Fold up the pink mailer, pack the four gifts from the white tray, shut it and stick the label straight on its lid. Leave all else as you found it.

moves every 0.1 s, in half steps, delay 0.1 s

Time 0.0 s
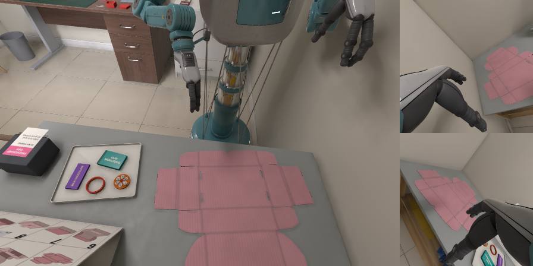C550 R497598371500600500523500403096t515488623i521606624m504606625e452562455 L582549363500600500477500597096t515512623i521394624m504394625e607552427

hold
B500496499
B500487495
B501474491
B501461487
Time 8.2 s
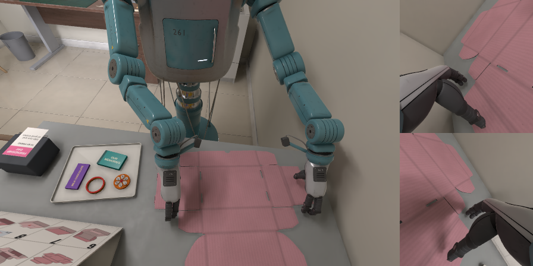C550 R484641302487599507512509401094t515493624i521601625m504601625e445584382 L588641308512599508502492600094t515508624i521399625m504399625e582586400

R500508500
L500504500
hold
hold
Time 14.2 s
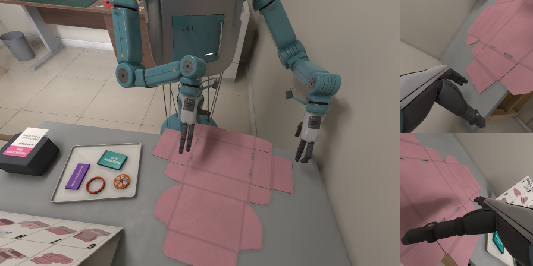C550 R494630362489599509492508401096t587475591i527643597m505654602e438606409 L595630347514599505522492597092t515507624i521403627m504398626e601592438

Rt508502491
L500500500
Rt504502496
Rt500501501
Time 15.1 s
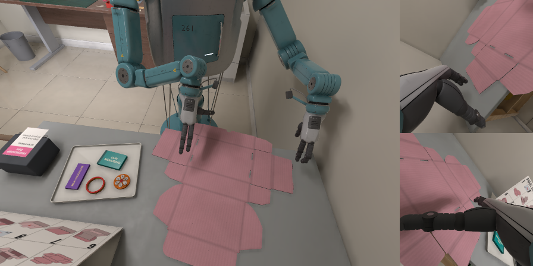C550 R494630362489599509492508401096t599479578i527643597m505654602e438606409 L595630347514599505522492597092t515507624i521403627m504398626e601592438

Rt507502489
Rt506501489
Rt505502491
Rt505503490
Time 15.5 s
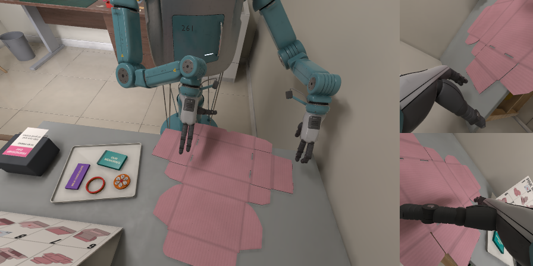C550 R494630362489599509492508401096t608484569i527643597m505654602e438606409 L595630347514599505522492597092t515507624i521403627m504398626e601592438

Rt505504490
Rt504504492
Rt503503494
Rt503502495 L499500501
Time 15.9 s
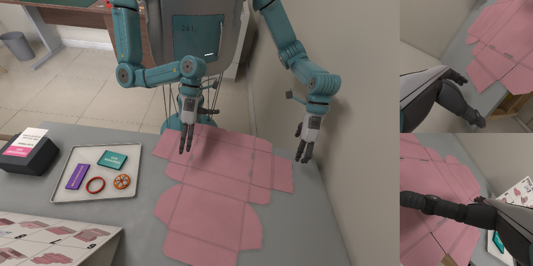C550 R494630362489599509492508401096t613488557i527643597m505654602e438606409 L595630347514599505522492597092t515507624i521403627m504398626e601592438

R477506492497490497500t502502495 L470504507497498503500
R446514481494476494500t502502493 L429510518494496506500
R425520474491468492500t502500491 L400512525493494507500
R422520468490466490500t502501495 L393512527493494507500
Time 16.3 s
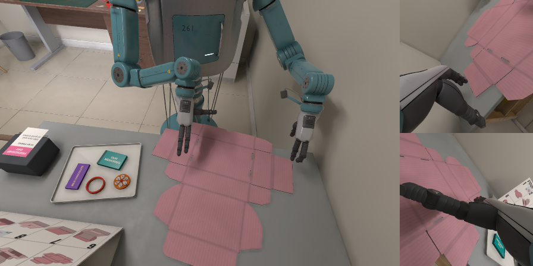C550 R489632360490599506500506400096t617492551i527643597m505654602e431606410 L588631349512599503521494598092t515507624i521403627m504398626e599595440

R423520467490466490500t502502495 L396514527492494509500
R425520465490466490500t502503491 L397514525492494509500
R425520465490466490500t502502489e396452518 L397514525492494509500
R426520461490464490500t502503489 L396514527493494507500
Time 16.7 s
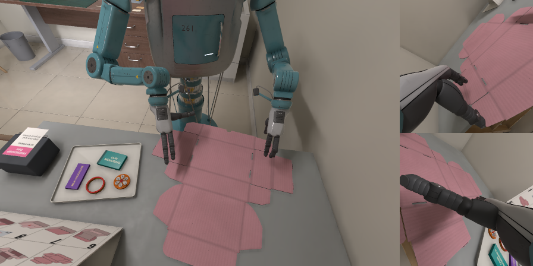C550 R474636353496600497525499403096t620497544i527643597m505654602e407601415 L566634354506600497516501599092t515507624i521403627m504398626e590603445

R429522458491464489500t501503492 L396514527493494507500
R433522457493466490500 L397512525492496509500
R442522451494466489500 L407516524490496507500
R451522444496466487500t500500499 L420524522490498504500e458518526
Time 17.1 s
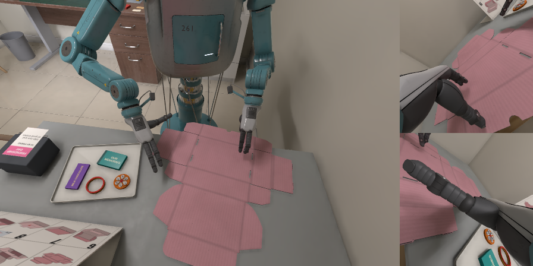C550 R459641344504600492549491413096t622501532i527643597m505654602e390589416 L544637359501600492512508599092t515507624i521403627m504398626e578609449

R461524440497468486500 L441528518489498503500e485508521
R470522439498470487500e514482457 L463528512489500503500e500504520
R477524438500472489500e538510459 L482528507486500503500e500506525
R485528435501470487500 L492530506483500503500
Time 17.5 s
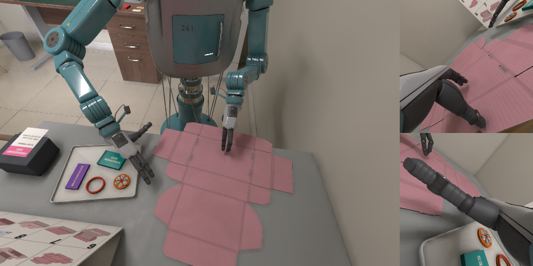C550 R450645332514599492567484427096t622501531i527643597m505654602e388581409 L530642362499599484510516598092t515508624i521403627m504398626e573612454

R492532436500470486500 L496526504486500503500
R502540449498476490500 L499518504493500501500i500494498
R508542466500486494500 Lt502498501i500495499
R504528484 Lt502494501i500498499m501502500
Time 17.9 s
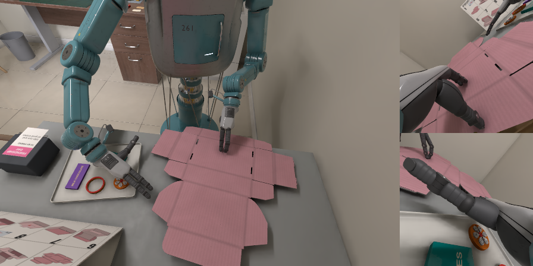C550 R449652320525597496578478442096t622501531i527643597m505654602e404587398 L529644362497597474510526596093t513508624i521402627m503398625e572613459

Lt502491502i500502500m501503500
Lt503490502i500503501m501504500
Lt503493502
Lt503494502i500500501m501504501
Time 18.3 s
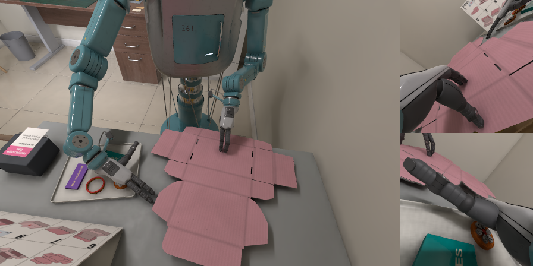C550 R450655318526597497580477444096t622501531i527643597m505654602e409587395 L529645362497597474510526596091t512505624i521401626m503398625e572613459

Lt503495502m501503501
R499502496 L501514499t503493502i500501500
Lt503492502m501504501
Li500501500
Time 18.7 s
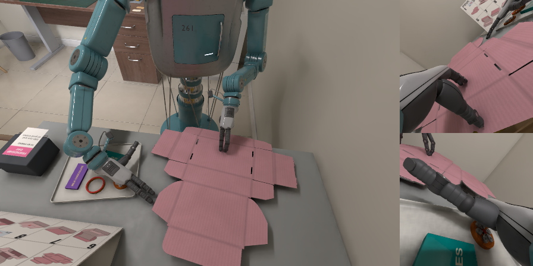C550 R450655318525597497580477444096t622501531i527643597m505654602e410587395 L529645362497597474510526596091t512506625i521402627m504398625e572613459

hold
Li500499500
R501502499
R523502491493502504500
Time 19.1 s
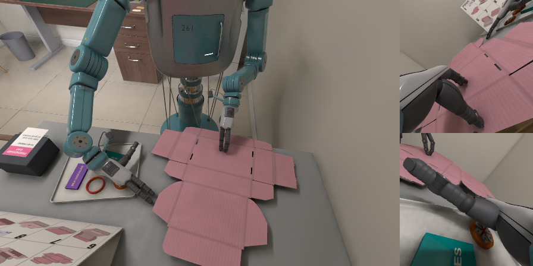C550 R450655317525597497579477444096t622501531i527643597m505654602e410587394 L529645362497597474510526596090t512506625i521404627m504399625e572613459

R551502483483504509500
R571502479483504509500
R573502477
R573500477496502501500 L501516499510500498500
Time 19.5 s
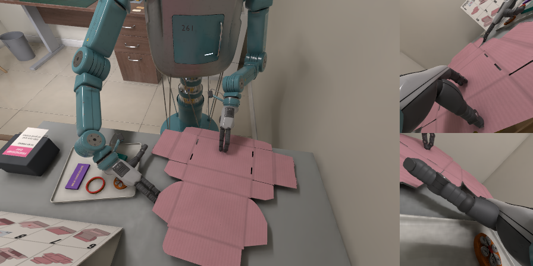C550 R458656315521597488579476444096t622501531i527643597m505654602e412589395 L529645362497597474510526596090t513506625i521403627m504398625e572613459

R572498475497500503500i500500501 L501518496521500498500
R548478480492494511500i500499502 L500520494528502497500
R518452484486488520500e474472486 L500522494531502497500e501488450
R500430494482484524500i501500500 L500524500525500497500e507488462
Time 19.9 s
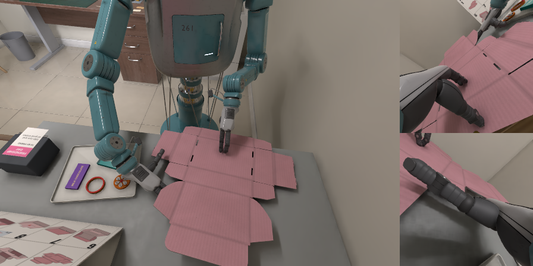C550 R472654310517597485581477446096t622501531i526643598m505654602e420588391 L529644362498599484510516598090t514505625i521402627m503398625e572612454

R496420504480482526500i501502497 Le505494483
R502414516483482523500i501504494
R504416524486482520500i500504495 Lt501494501
R510422532492482514500i499505493 Li501500500
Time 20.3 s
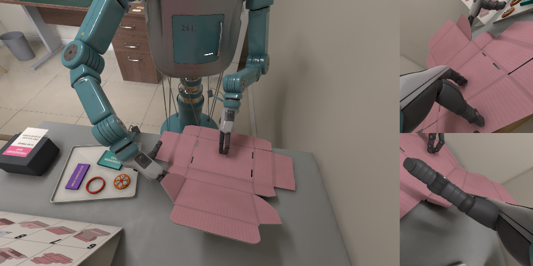C550 R471639311502596473590486458096t622501531i527642599m505654602e409580389 L529644361500600491509509599090t514505625i520402627m503398624e572610449

R515432542500482511500i499505493 Lm501503501
R523444551507486504500i500504495 Lt501495501
R533456558511492500500i501502499 Lt501496501i500499500
R546468559514498497500i502497505 Lt501497501i500498500
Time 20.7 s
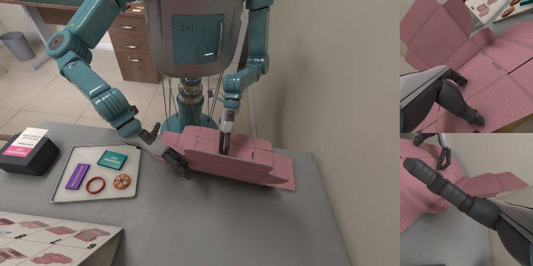C550 R473624319498595470595493469096t622501531i526647592m505654602e402575390 L529644361500600492509508599090t514505625i521402627m503397624e572610449

R556478557516498496500i503494507 Lm501503501
R563488556513498496500i504491510
R560496550508498497500i504495505 Lt501496501i501500500
R520504508501500499500i502497502 Lt501495501m501504501
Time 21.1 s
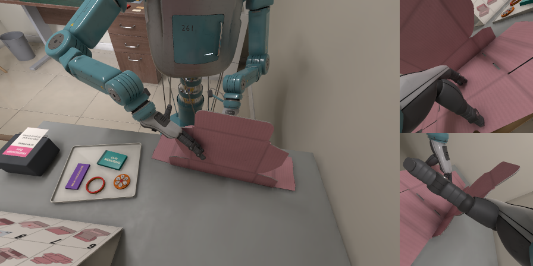C550 R484619332501598479595493470096t622501531i528641600m505654602e403575389 L529644361499600492509508599091t514505625i520401626m503397624e572610449

R467510454494500503500i499503496 Lt501494501
R436522420490502504500i496506493
R434534413486502503500i494509489 Lt501495501
R445554421486508500500i494508489 Lt501496501
